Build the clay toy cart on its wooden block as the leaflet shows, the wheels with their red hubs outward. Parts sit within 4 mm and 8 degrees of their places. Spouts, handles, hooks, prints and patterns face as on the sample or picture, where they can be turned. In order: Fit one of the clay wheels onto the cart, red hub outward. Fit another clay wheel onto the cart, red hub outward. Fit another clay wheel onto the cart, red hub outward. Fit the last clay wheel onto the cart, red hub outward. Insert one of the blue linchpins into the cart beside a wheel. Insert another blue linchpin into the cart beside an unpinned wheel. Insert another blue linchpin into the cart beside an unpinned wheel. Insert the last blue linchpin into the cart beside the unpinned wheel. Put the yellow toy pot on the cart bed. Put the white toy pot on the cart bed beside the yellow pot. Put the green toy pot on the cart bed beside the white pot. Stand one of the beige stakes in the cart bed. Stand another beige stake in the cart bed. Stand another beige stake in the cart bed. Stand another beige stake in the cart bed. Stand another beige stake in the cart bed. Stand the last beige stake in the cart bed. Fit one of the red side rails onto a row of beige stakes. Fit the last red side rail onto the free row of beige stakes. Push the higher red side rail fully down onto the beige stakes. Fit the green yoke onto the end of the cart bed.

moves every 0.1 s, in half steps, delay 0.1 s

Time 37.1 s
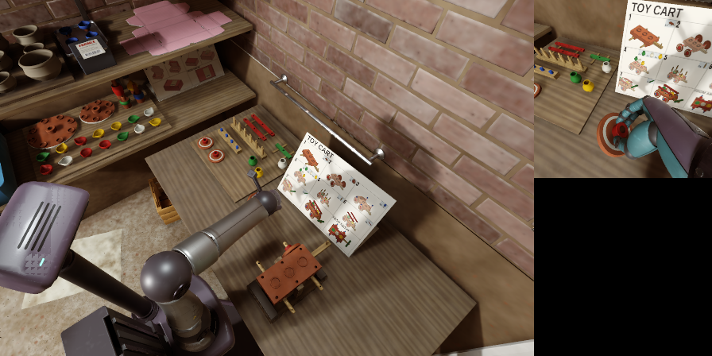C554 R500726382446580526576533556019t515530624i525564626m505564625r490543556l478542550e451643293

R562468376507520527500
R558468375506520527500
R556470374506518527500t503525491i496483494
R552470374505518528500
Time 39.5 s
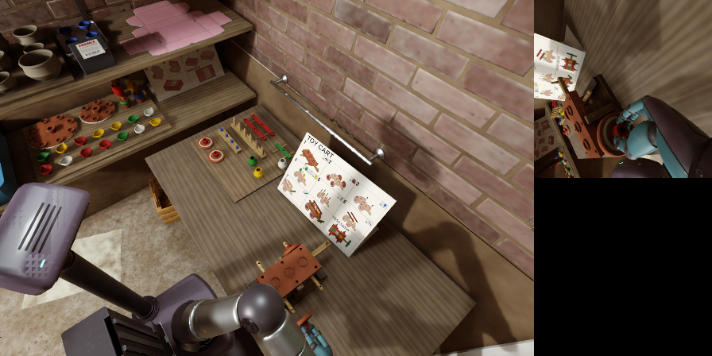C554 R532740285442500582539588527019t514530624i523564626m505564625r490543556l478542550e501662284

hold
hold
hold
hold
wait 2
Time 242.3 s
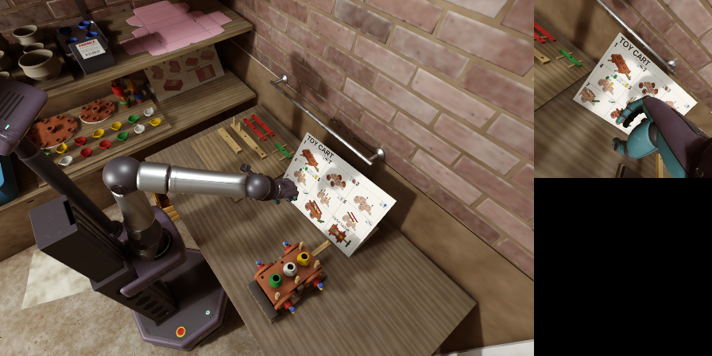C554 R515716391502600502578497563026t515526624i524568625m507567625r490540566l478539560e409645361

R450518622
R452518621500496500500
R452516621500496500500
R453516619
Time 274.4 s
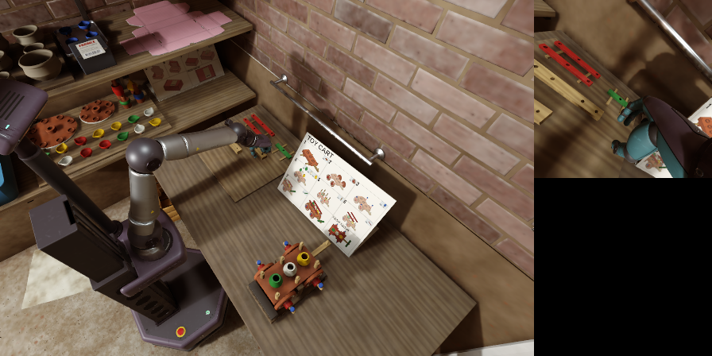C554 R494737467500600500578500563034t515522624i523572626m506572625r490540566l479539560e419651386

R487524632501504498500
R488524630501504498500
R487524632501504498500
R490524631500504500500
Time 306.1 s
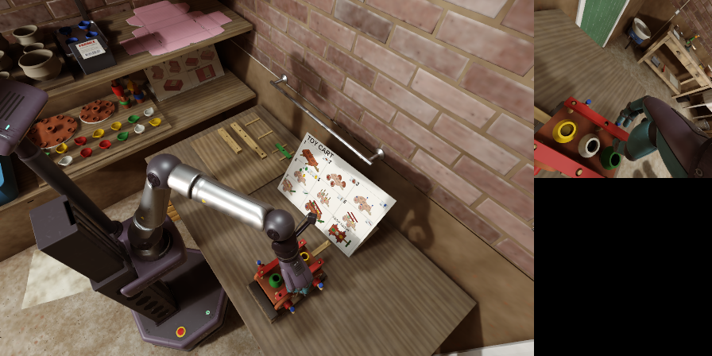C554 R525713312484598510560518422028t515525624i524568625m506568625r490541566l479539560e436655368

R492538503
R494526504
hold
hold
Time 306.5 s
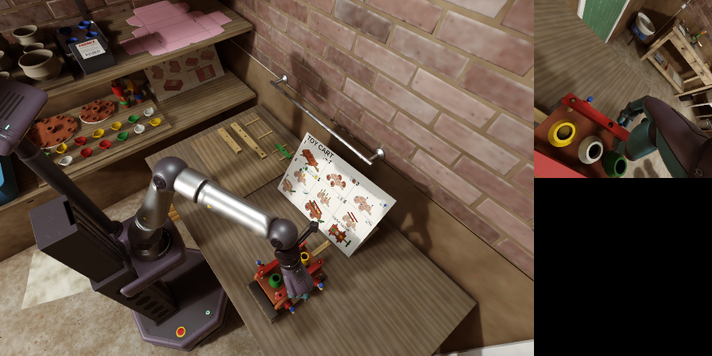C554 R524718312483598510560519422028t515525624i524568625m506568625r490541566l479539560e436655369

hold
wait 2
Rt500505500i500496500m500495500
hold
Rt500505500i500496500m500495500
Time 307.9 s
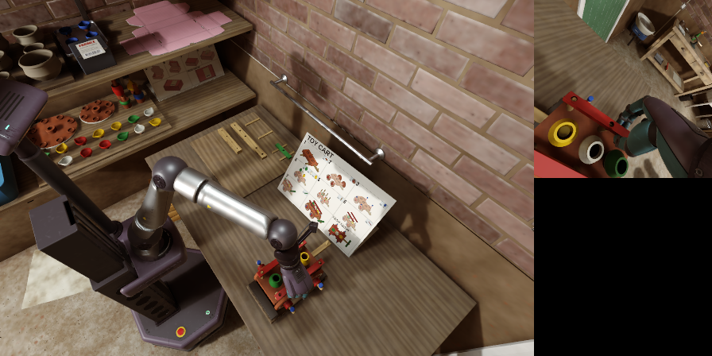C554 R524718312483598510560518422014t515532624i524561625m506561625r490541564l479539557e436655369

Ri499494498m499493497r500500497l501501497
Rr500500497l501500497
Rr500500497
Rt501512497m500494498r500500497l500500498
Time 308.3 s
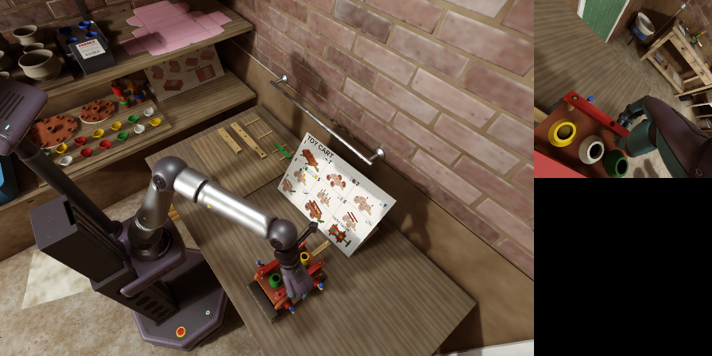C554 R524718312483598510560518422014t515532624i523561625m506561625r490541561l480539554e436655369

hold
R497496501496500498500r500501497l500501498
R495494502492500494500
R492492507485498489500
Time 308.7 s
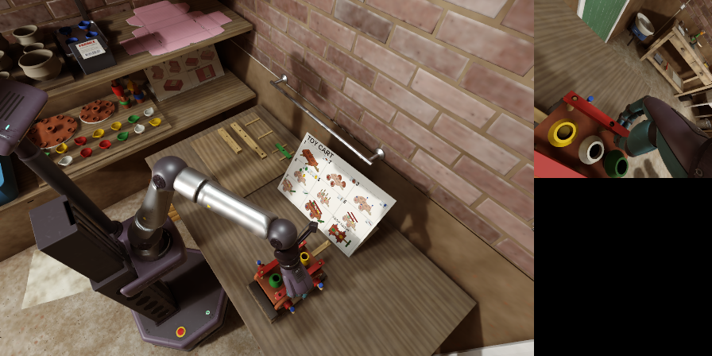C554 R524718312485599507560515421014t515532624i523561625m506561625r490541557l479540552e435654370

R489494510478498486500r499501498l500501499
R488494512476498485500
R489496510479498488500
R492496507486500492500
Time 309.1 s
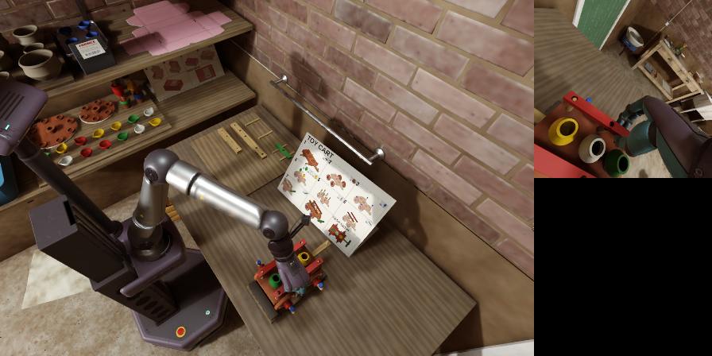C554 R523717314492600495561501421014t515532624i523561625m506561625r490542556l479541551e429652374

R497498503494500495500
hold
R498500499
hold
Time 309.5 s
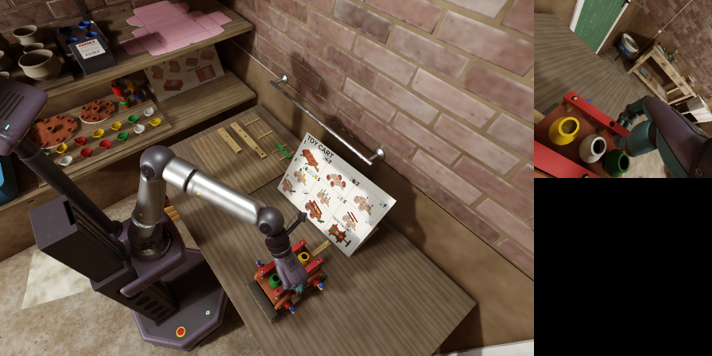C554 R523717314495600493561497421014t515532624i523561625m506561625r490542556l479541551e427651376

hold
hold
R496500498501500498500
R495502498502500496500
R495504498502502495500
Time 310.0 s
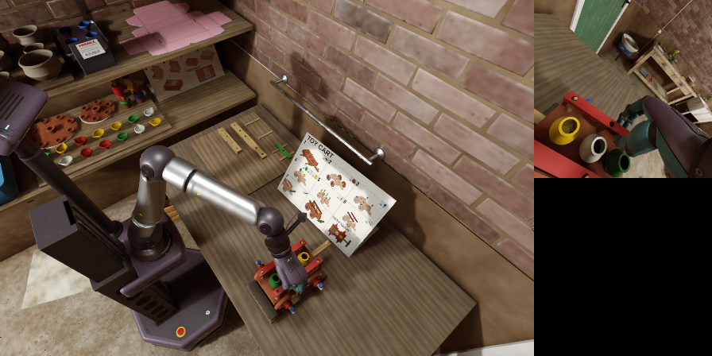C554 R523718314495600493561497421014t515532624i523561625m506561625r490542556l479541551e427651376

R496506498503502493500
R496508498505500494500
R497508497505500494500
R497508497505500494500
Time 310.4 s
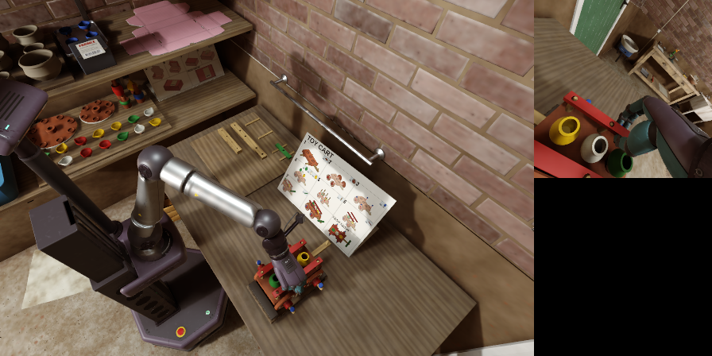C554 R522719314499600495561497421014t515532624i523561625m506561625r490542556l479541551e426651375

R496506498505500494500t500512497r500501500l500501500
R496504498
hold
hold
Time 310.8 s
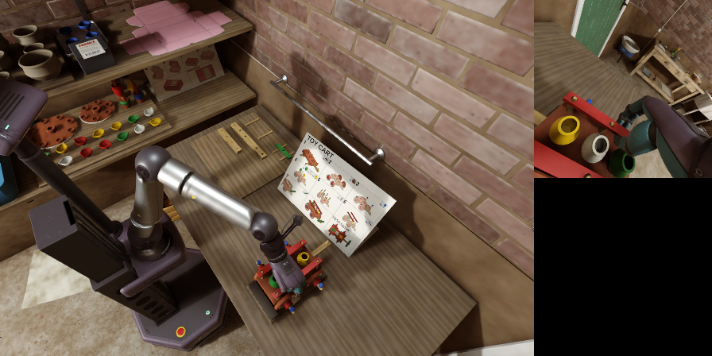C554 R522720314502600498561497421014t514532625i523561625m506561625r490543556l478542551e425650374

hold
Rt500509497i500496499m500495498
Rt500503499i500499499m500498499
Rt500499500i500501500m500501500
Rt500497500i500503500m500503500
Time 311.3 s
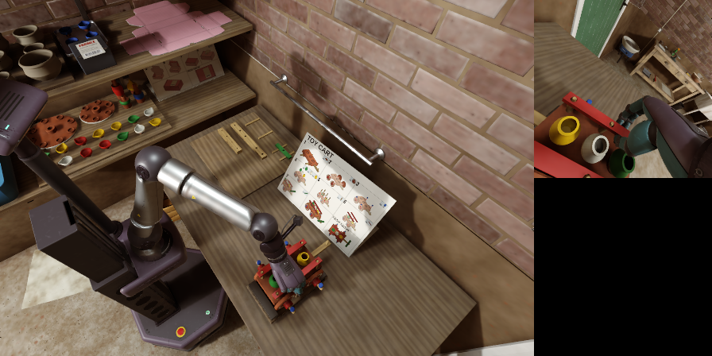C554 R522720314502600498561497421015t514531625i524561625m506561625r490543556l478542551e425650374

Rt500495500i500505500m500505500
Rt500490499i500511500m500511499r500499502l501498502
Rt501492500i500508500m500508500r500498506l500499502
Rt501495500r500499504l501498506
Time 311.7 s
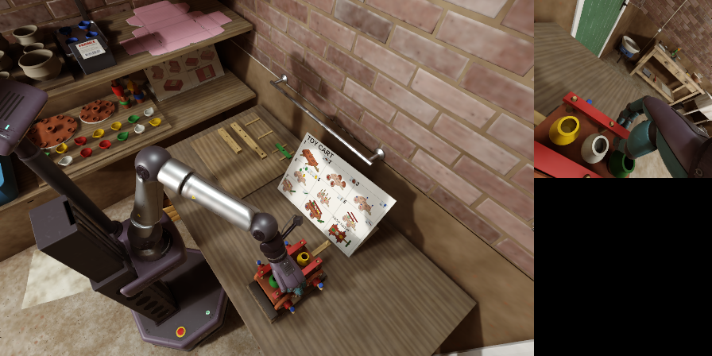C554 R522720314502600498561497421030t514524624i524569625m506569625r490542557l478541552e425650374

Rr500499503l500499503
Rt500501500r500500502l501498503
R498496499t500501500l500499503
R498478499r500500502
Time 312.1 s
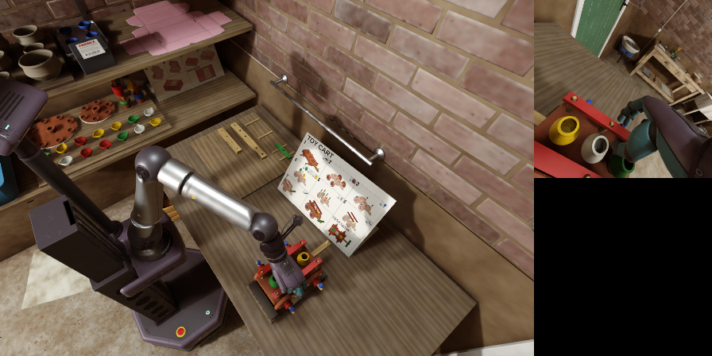C554 R522720314502600498561497421035t515522624i524572625m506572625r490541562l479539556e425650374

R498456499r500500502
R498430499500494500500r500500502l500500501
R497420507500488500500r500500502
R493430536500478500500
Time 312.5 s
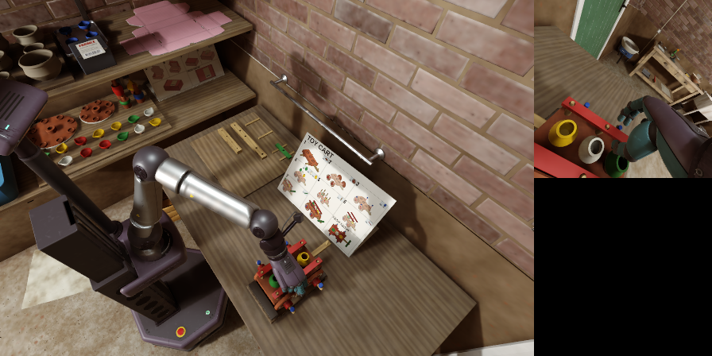C554 R522712314502600497562497422034t515522625i524572625m506572625r490541564l478539559e422649372

R485456572500470500500
R479490605500466500500
R476518623500466500500
R475534629499466502500
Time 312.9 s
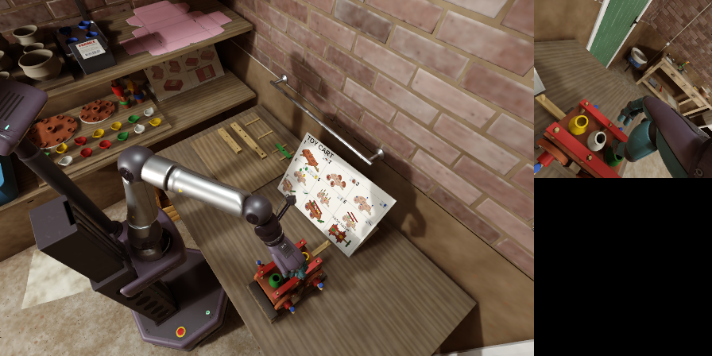C554 R520705327502600498575497434034t515522625i524572625m506572625r490541565l478539559e411645371

R474538631501468503500
R474538631501468503500
R477538630502468501500
R477538630500468500500
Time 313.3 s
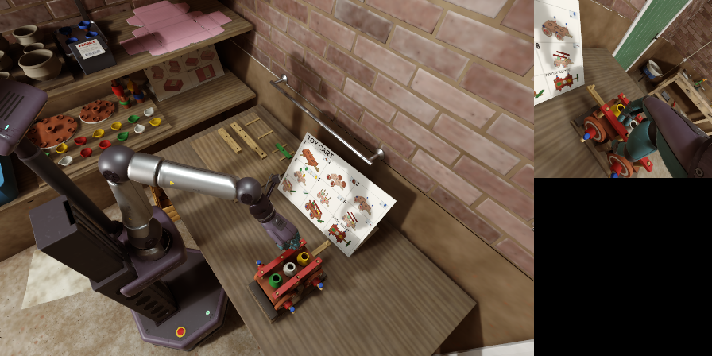C554 R516712350502600498586498450034t515522625i524572625m506572625r490541565l478539559e402644368

R477538630500468500500
R474538631502468501500
R475538629502468501500
R475538629502468501500
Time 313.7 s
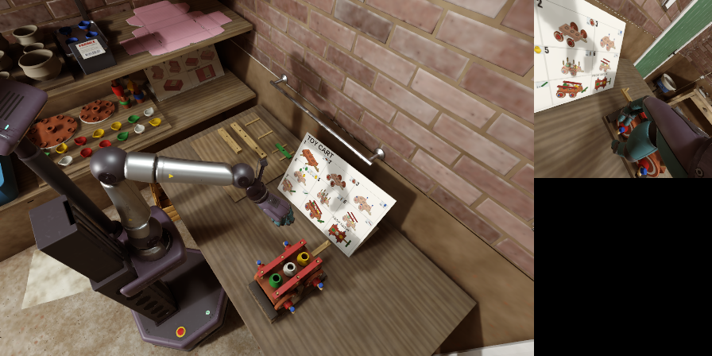C554 R512719373502600498595498468034t515522625i524572625m506572625r490541565l478539559e400644368

R477538630500468500500
R477538630502468501500
R475538629502470501500
R478538628501468503500
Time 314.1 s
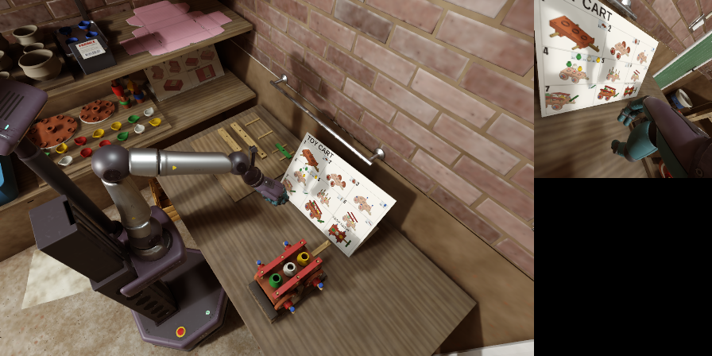C554 R509726396502600499599498487034t515522625i524572625m506572625r490541565l478539559e401644371

R481536632500468500500
R488536630500468500500
R494536631502468501500
R505532631502468501500
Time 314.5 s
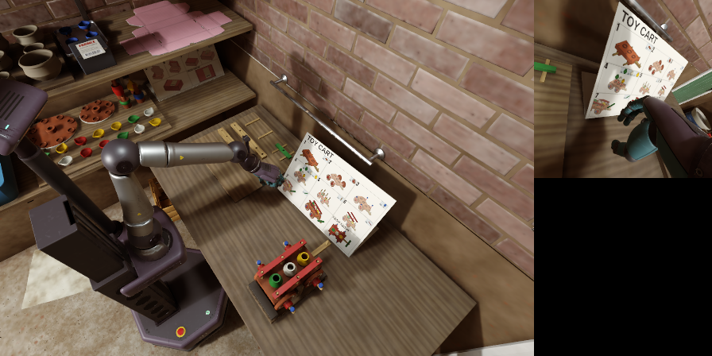C554 R506733420502600499600499506034t515522625i524572625m506572625r490541565l478539559e406646380

R514532631502468501500
R523528631502468501500
R531528628502468501500
R538524626502466501500
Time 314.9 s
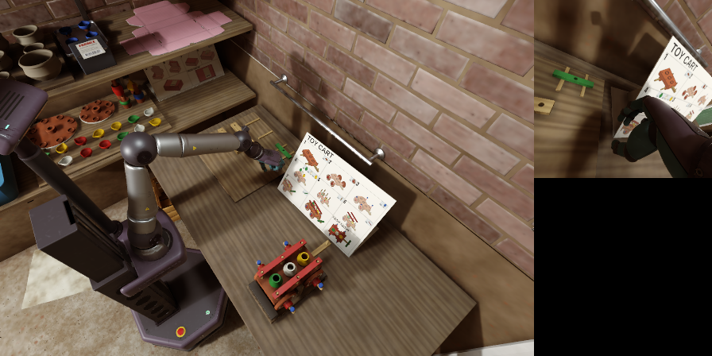C554 R508738443501600499597500525034t515522625i524572625m506572625r490541565l478539559e416652391

R543524624502468501500
R547522624502468501500
R551522621502468501500
R548528609503470499500
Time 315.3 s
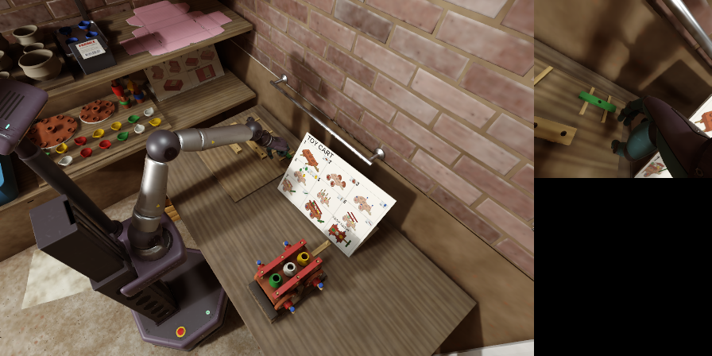C554 R516743466500600499590500544034t515522625i524572625m506572625r490541565l478539559e430662400

R539536590503472499500
R524542554501480498500
R511542525501486498500
R505530504
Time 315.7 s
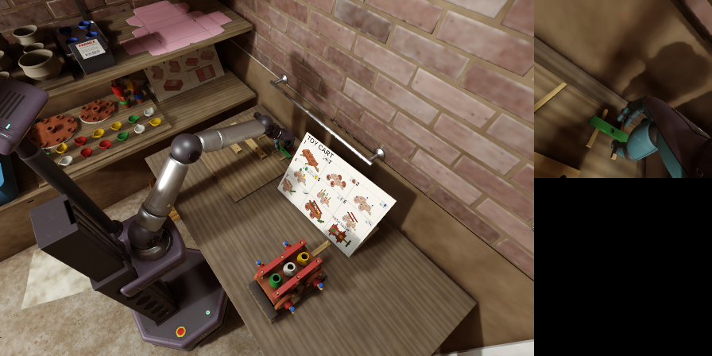C554 R522750481500600499582501557034t515522625i524572625m506572625r490541565l478539559e439672406

hold
hold
hold
hold
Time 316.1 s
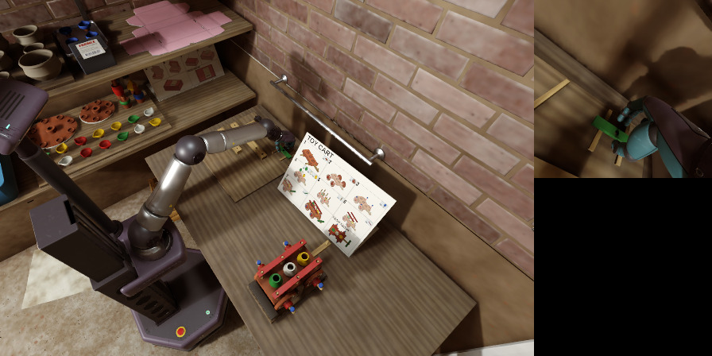C554 R523753481501600500581500559034t515522625i524572625m506572625r490541565l478539559e440672406

hold
R500496496
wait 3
R499508497
R499518497
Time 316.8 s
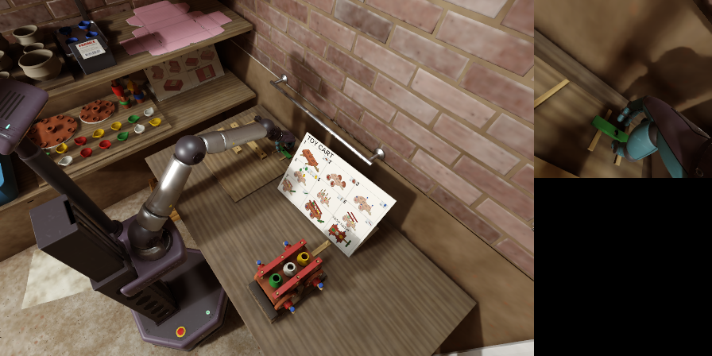C554 R523752481501600500581500559034t515522625i524572625m506572625r490541565l478539559e440672406

R499524497
R499522497
R499514497
hold
